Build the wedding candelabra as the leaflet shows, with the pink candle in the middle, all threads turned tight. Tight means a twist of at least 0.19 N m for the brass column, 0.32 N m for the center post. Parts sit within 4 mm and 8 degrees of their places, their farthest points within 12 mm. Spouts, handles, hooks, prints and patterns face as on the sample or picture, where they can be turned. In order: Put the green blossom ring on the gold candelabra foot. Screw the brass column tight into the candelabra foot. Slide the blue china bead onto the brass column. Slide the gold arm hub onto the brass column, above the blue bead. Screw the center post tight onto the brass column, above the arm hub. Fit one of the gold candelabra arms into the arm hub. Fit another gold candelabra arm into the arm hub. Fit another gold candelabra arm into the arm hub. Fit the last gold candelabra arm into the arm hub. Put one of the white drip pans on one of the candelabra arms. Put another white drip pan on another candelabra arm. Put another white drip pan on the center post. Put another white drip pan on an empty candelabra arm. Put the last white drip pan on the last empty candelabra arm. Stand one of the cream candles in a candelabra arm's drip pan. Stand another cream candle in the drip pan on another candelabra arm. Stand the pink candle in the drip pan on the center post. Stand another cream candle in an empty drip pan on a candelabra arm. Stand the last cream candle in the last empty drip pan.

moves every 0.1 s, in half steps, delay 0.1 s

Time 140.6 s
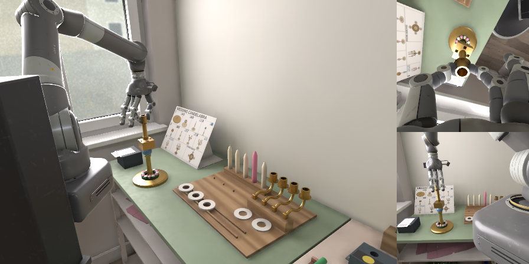C519 R430580545500600500439500421023t500475675i530595677m500521678r470594676e380477467

R501502502500504500500t500503499m500495499
R500502500500500500500t500499500m500501500
R500502500500488500500t500498500m500502500
R500502500500454500500t500497500m500503500
R500500500500416500500t500496500m500503500
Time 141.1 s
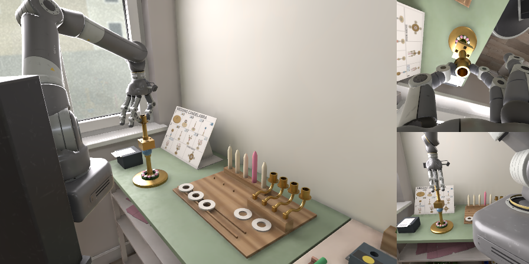C519 R430580545500600500441500419027t500473675i530595677m500524678r470594676e381477467

R502498499500400500500t500495500i500515492m500505500r500514493
R502498499500398500500t500497500i500517491r500520489
R500498500500398500500i500516490r500520488
R500498500500398500500i500515489r500516489
R500500500500398500500i500513490r500511491
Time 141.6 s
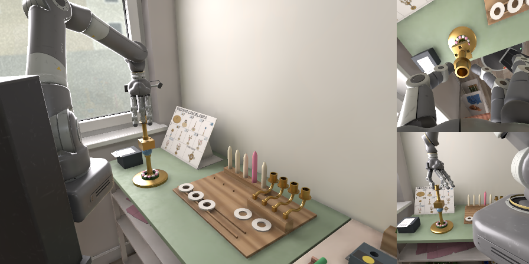C519 R430580545500600500526500404037t500468675i530610668m500529678r470613667e390473464

R500500500500398500500i500510492
R500500500500400500500r500504497
R500498500498400501500
R500498500498398501500i500501499
R500500500500398500500
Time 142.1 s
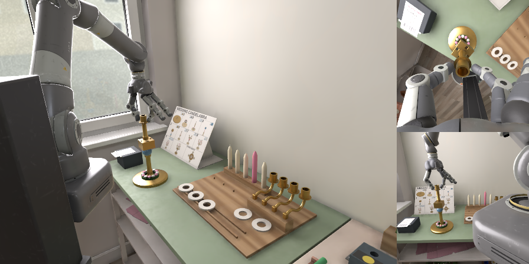C519 R430580545501600500595499468038t500468675i530624657m500529678r470625657e398470461

R500500500500398500500
R500498500498398501500
R500498500500400503500
R500500500501400502500
R502500499500398500500
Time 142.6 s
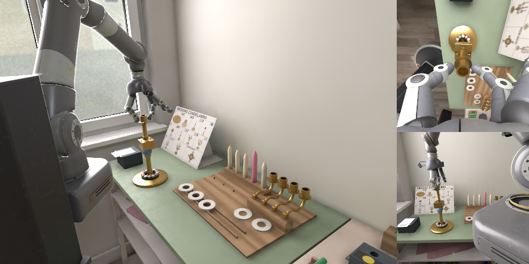C519 R430580546500600500579500561038t500468675i530624657m500529678r470625657e405469460

R502500499500398500500
R500500500500398500500
R500498500500398500500
R500498500500398500500
R500500500500398500500
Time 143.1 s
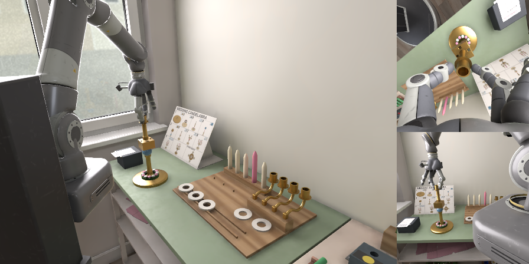C519 R430580545500600500493500600038t500468675i530624657m500529678r470625657e411468458

R500500500497400500500
R500498500499400498500
R500500500500398500500
R500500500498398501500
R500500500498398501500
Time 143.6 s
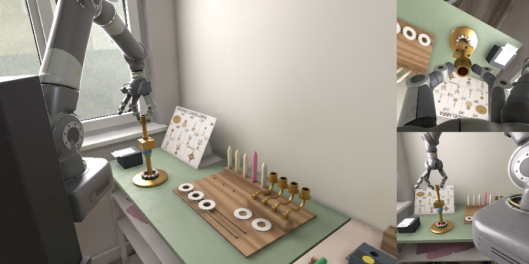C519 R430580545500600500413500550038t500468675i530624657m500529678r470625657e416469457

R500500500500398500500
R502500499500398500500
R502498499500400500500t500503501m500496500
R500500500500400500500t500504501m500495500
R500500500500406500500t500504500m500495500e510502499
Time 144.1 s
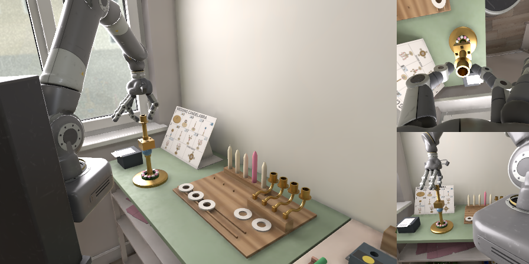C519 R431579545500600500411500455037t500469675i530624657m500528678r470625657e422469456

R500500500500444500500t500505500m500495500
R498500501500492500500t500505500m500495500
R500500500500546500500t500505500m500499500
R500500500500586500500t500502499m500495498
R500500500500602500500t500506498i500495504m500488496r500496503
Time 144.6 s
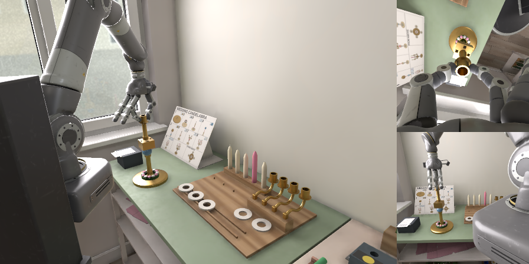C519 R431579545500600500427500431026t500474676i530624657m500523679r470625657e422469456

R500500500500604500500t500510496i500493506m500481493r500493506
R500498500500604500500t500512496i500492506m500480493r500493506
R500498500500604500500t500513496i500492506m500480493r500492506
R500498500500604500500i500492506r500492506
R500498500502602499500i500492505r500492506
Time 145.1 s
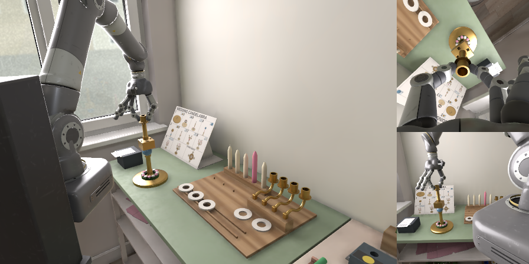C519 R430580545500600500403500523023t500475676i530616664m500522678r470616664e417469457

R502498499502604499500t500512496i500492505r500492505
R502498499500604500500i500492505r500492505
R502500499500602500500i500492505r500493504
R502500499500604500500i500492504m500480492r500493504
R502498499500604500500i500492504
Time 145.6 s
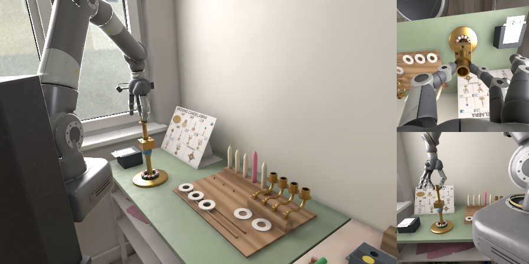C519 R430580546500600500466500594023t500475676i530603672m500522678r470605672e412469458

R502500499500602500500
R502500499500602500500i500496502r500497501
R502498499500604500500
R502500499500604500500
R500500497500604500500r500497501
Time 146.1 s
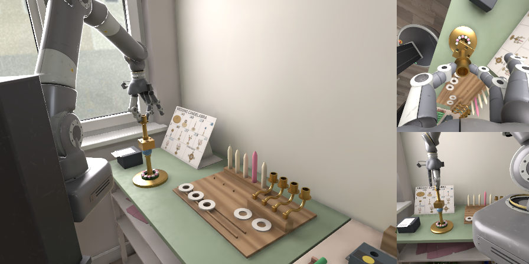C519 R430580546500600500560500580023t500475676i530595676m500522678r470598675e406469459

R500498497500602500500
R500500497500602500500
R500500497499604498500
R500498497499606498500
R499500498500608500500
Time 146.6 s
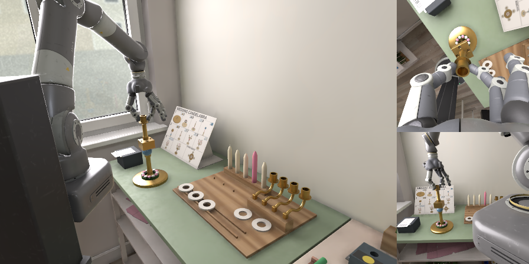C519 R431580546500600500600500493023t500475676i530595676m500522678r470595676e400470461

R499500498500608500500
R500500497500608500500
R499500498502608499500e462512508
R499500498502608499500
R499500498500608500500
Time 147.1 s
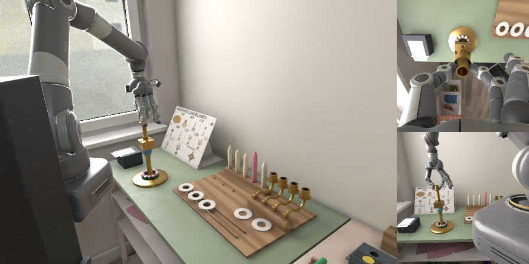C519 R431580546500600500544500410023t500475676i530595676m500522678r470595676e392472463

R500500500500608500500
R500500500500608500500
R499500498500600500500
R500498500500562500500
hold
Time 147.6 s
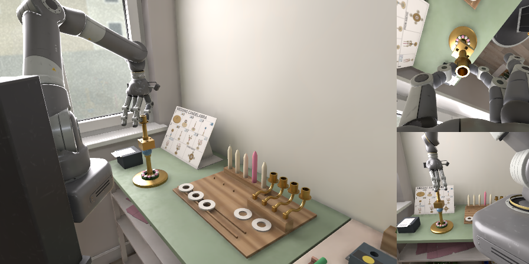C519 R430580545500600500447500415023t500475676i530595676m500522678r470595676e382477466

R500500500500502500500
hold
Rt500509497m500485495
R500498500500502500500t500503499m500495499
R500498500500504500500t500499500m500501500
R500500500t500498500m500502500
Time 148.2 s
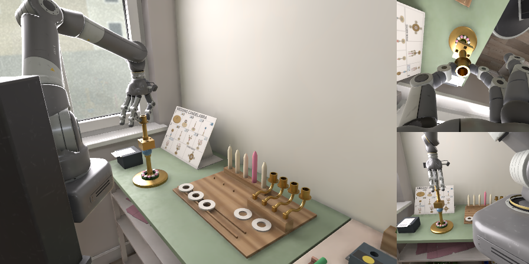C519 R430580545500600500439500421024t500475676i530595676m500522678r470595676e380478467

R500500500500490500500t500497500m500503500
R500500500500450500500t500496500m500504500
R502500499500412500500t500495500i500514492m500505500r500514493
R502498499500396500500t500497500i500517491r500520489
R500500500500392500500i500517490r500522486
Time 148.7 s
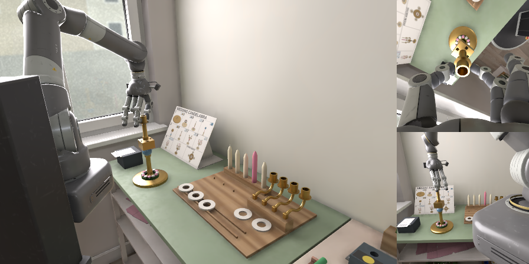C519 R430580546500600500470500405034t500470676i530598675m500527679r470598675e384476465

R500500500500392500500i500514490r500514490
R500500500500394500500i500513490r500510492
R502498499500394500500r500506495
R500498500500392500500i500506496
R500500500500394500500
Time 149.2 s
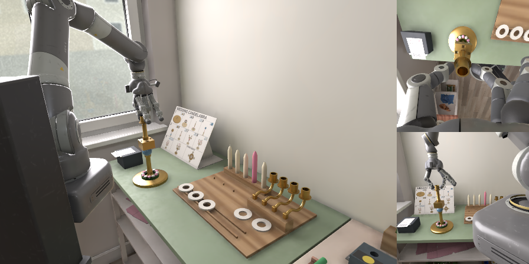C519 R431580545500600500566500425037t500469676i530622659m500529679r470623659e394472462

R500500500498394501500
R500500500498394501500
R500500500500394500500i500501499
R500500500500394500500
R502498499500394500500i500502498
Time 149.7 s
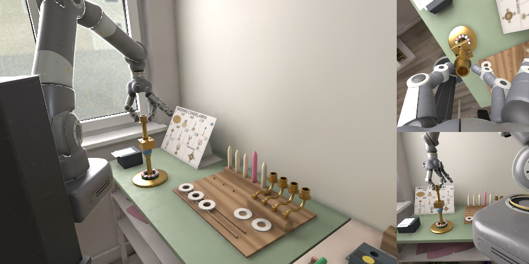C519 R430580546500600500598500518037t500469676i530623658m500529679r470624657e401470460

R502498499500396500500
R500500500498396501500
R500502500498398501500
R500500500500398500500
R499500498500398500500
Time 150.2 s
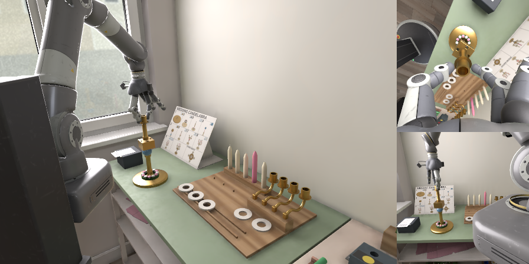C519 R431580546500600500537500593037t500469676i530623659m500529679r470624657e408469459

R499500498500398500500
R501500502498400501500
R503498500498400501500
R502500499500398500500
R499500498500398500500
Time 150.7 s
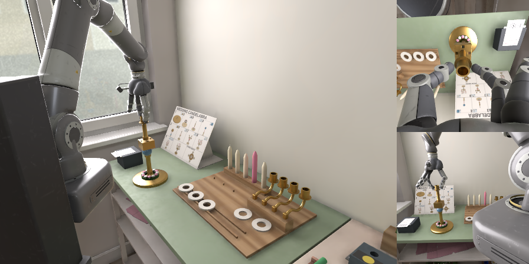C519 R431580546500600500444500583037t500469676i530623659m500529679r470624657e414469458

R500500500500400500500
R501500502500400500500
R500500500500398500500
R500500500500398500500
R500500500500398500500t500505500i500502498m500494500
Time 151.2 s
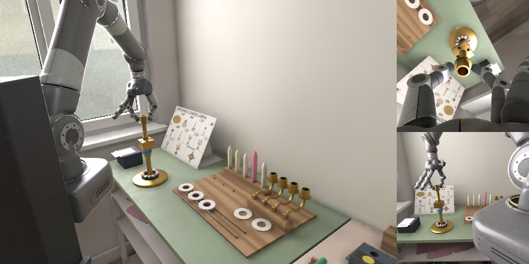C519 R431580545500600500400500499037t500469676i530623659m500529679r470624657e419469456

R500500500500398500500
R500500500498412501500t500505500m500494500
R500500500500454500500t500505500m500494500
R500500500500504500500t500501500m500498500
R500500500500556500500t500504498i500502498m500493497
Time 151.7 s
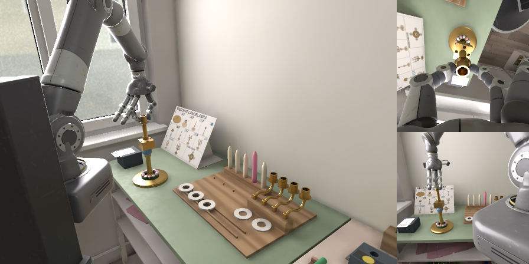C519 R431580546500600500431500428027t500474676i530622660m500524679r470624657e424470456

R500500500500590500500t500509497i500498501m500485494r500496503
R500500500500600500500t500513495i500494504m500480492r500492507
R500500500500602500500t500512496i500493506r500493506
R500498500500602500500t500512496i500495504m500481493r500492506
R500498500500602500500i500497502r500491506
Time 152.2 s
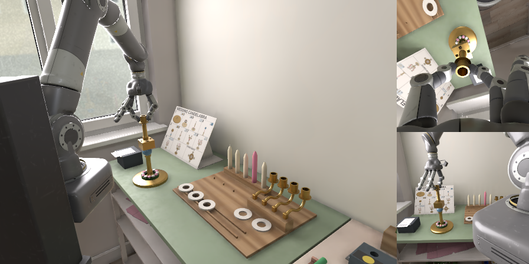C519 R430580545500600500400500497023t500475675i530613667m500522678r470618663e420469457

R500498500500602500500i500497502r500493505
R502498499500600500500i500497502r500492505
R502500499499602498500i500497502r500492505
R502498499499602498500
R502498499502602499500r500495503
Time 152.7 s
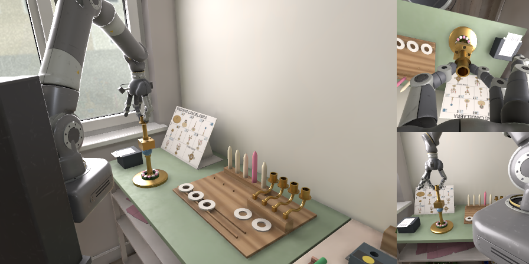C519 R430580545500600500441500581023t500475675i530608670m500522678r470605671e414469458

R502500499502602499500
R502498499500602500500e474500507
R502500499500600500500
R502500499500600500500
R502498499500602500500
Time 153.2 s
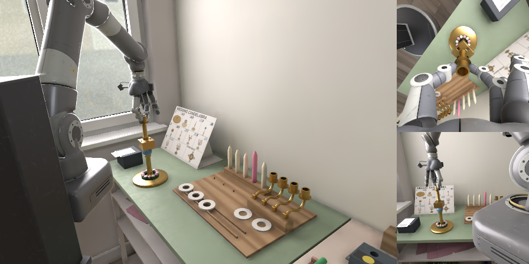C519 R430580546500600500534500594023t500476675i530607671m500522678r470601674e408469459

R502500499500602500500
R500500497500606500500
R500498497500606500500
R500500497500606500500
R500500497500608500500
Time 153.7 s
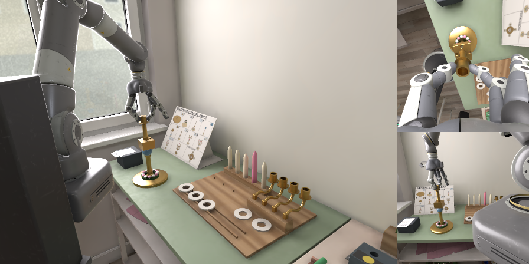C519 R430580546500600500597500523023t500476675i530607671m500522678r470601674e402470460

R500500497500606500500
R499500498500606500500
R499500498500606500500
R499500498500606500500
R499500498499606498500
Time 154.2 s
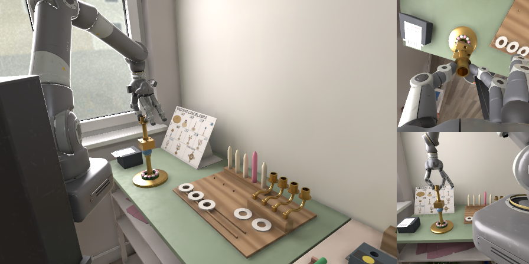C519 R431580546500600500570500428023t500475675i530607671m500522678r470601674e395471462

R499500498499608498500
R500500500500608500500
R499500498500606500500
R500500500500606500500
R500500500502586499500
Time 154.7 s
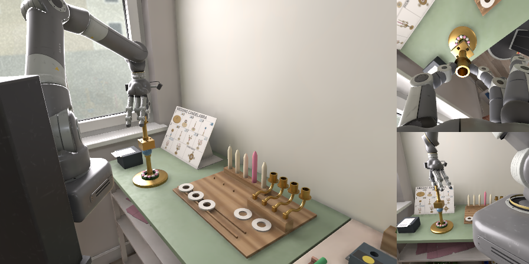C519 R431580545500600500474500403023t500475675i530607671m500522678r470601674e385475465

R500500500502542499500
R500498500500510500500
hold
hold
R500498500500502500500t500506498m500489496
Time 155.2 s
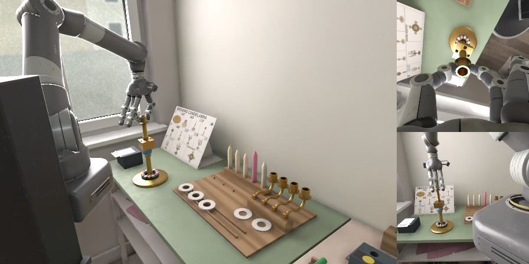C519 R430580546500600500439500421023t500475675i530607671m500522678r470601674e381477467

R500500500500504500500t500501500m500499500
R500500500500500500500t500499500m500501500
R499500498500488500500t500497500m500502500
R500500500500450500500t500496500m500503500
R502500499500412500500t500495500i500504497m500505500r500506497
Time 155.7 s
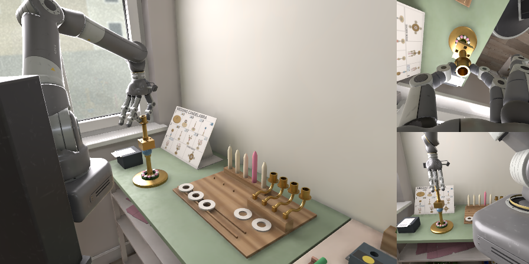C519 R430580546500600500441500419027t500473676i530607671m500524678r470601674e381477467

R502498499500396500500t500495500i500510493r500514491
R500500500500392500500t500498500i500513490
R498500501500392500500t500499500r500507495
R500500500500392500500i500505496m500501500r500514489
R502498499500392500500i500505496
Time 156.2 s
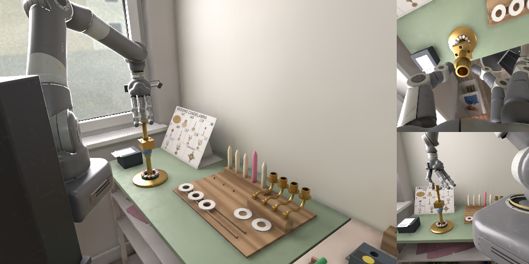C519 R430580546500600500531500405037t500468676i530617664m500529678r470611668e391473464

R500498500498392501500i500505496
R500500500498392501500i500505495r500504496
R500500500500392500500
R500500500500394500500i500504496r500502498
R500500500500396500500i500503497
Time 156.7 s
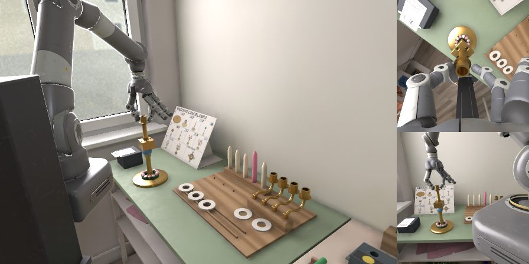C519 R431580546501600500598499479038t500468676i530621661m500529678r470622660e399470461

R500500500498398501500i500503497
R500498497498398501500r500504496
R500498500501398502500i500503497
R500500500500396500500i500503497
R500502500500396500500i500506495r500504496
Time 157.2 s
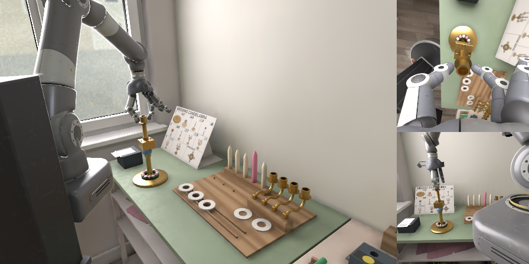C519 R430580546500600500571500571038t500468676i530619662m500529678r470622660e406469459

R500500500498398501500
R502500499498398501500i500505496
R500500500500398500500i500503497
R500500500500398500500
R500500500500396500500
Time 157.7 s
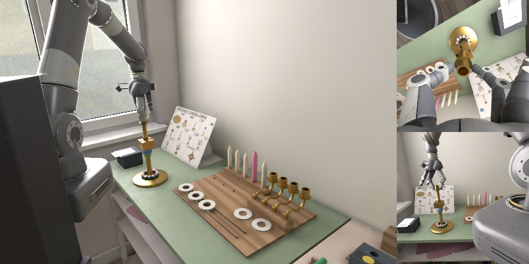C519 R431580545500600500479500598038t500468676i530623658m500529678r470622660e412469458

R500500500500396500500
R500500500500398500500
R500500500500398500500
R500500500500398500500
R500500500500398500500
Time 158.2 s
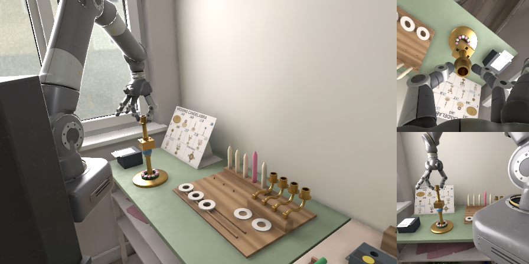C519 R430580545500600500407500536038t500468676i530625657m500529678r470622660e417469457

R500500500499398498500
R500500500499398498500t500505500m500494500r500503497
R500500500498398501500
R502500499498406501500t500505500m500494500
R500500500500444500500t500505500m500494500
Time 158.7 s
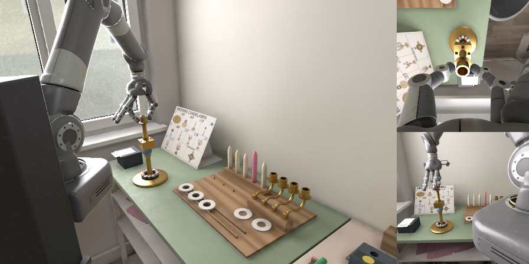C519 R430580545500600500419500442031t500471676i530625657m500525678r470621660e423470456

R498500501500492500500t500505500m500494500
R500500500500546500500t500502500m500496499
R500500500500586500500t500506498i500496504m500489496r500501499
R500500500500600500500t500511496i500493506m500482493r500497502
R500500500502602499500t500512495i500493506m500480492r500494505
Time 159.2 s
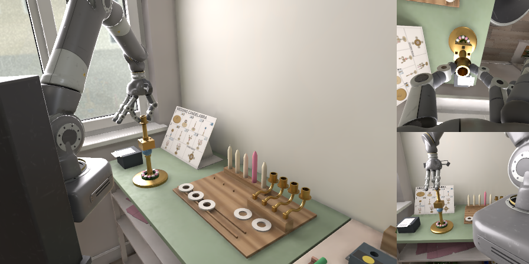C519 R430580545500600500414500449025t500474676i530624657m500522679r470620661e423470456

R500500500502604499500t500513495i500492506m500479492r500494505
R500498500500604500500i500492506r500495503
R500498500500604500500i500492506r500496503
R500498500500602500500i500492505r500496503
R502498499500602500500i500492505r500495503
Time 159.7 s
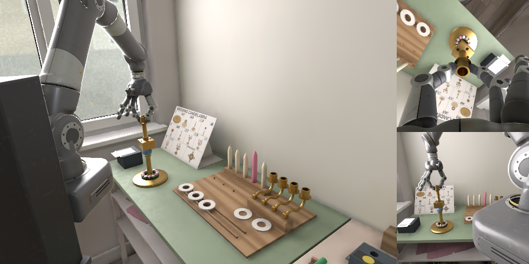C519 R430580546500600500411500545023t500475676i530612667m500522678r470610669e417469457

R502500499500602500500i500493504r500498501e473500505
R502498499502602499500i500492504
R502498499502602499500r500497501
R502498499500604500500i500494503r500496502
R502498499500604500500i500494502r500495503
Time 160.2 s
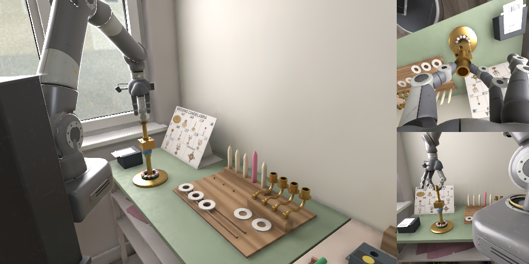C519 R430580546500600500487500599023t500475675i530600674m500522678r470606671e411469458

R502500499500602500500r500494503
R500498497500602500500
R502498499500602500500
R502500499500604500500r500497501
R500498497500604500500
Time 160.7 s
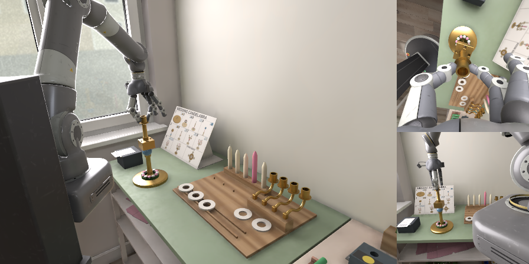C519 R430580546500600500576500565023t500475675i530594676m500522678r470598675e405469460

R500498497500604500500r500497501
R499500498500606500500
R499500498500608500500
R500498497500608500500
R499498498500608500500
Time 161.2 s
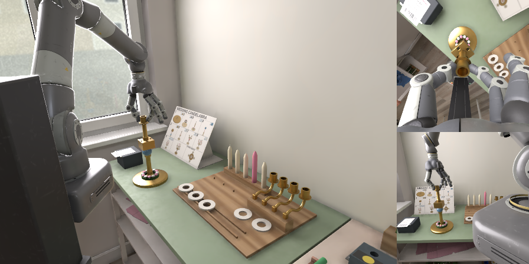C519 R431581546500600500595500470023t500475675i530594676m500522678r470595676e399471461

R499500498500606500500
R499500498500606500500
R499500498500608500500
R500498500500608500500
R500500500500608500500
